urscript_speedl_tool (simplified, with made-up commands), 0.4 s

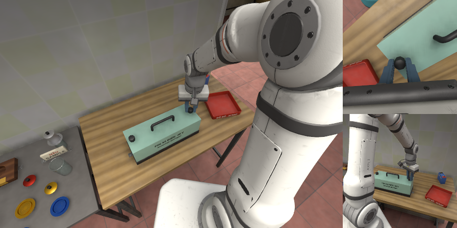R 82 525 429, 0 100 1, -100 0 1, 23. Base. Head 8 53. Camera 1410, 0 79 61, 100 0 0

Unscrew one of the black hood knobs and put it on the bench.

speedl(in_tool([0.001, -0.013, -0.052, 0.00, 0.00, 0.13]), a=5)
rq_move(254)
set_base([0.000, 0.000, 0.000])
set_head([0.00, 0.00])
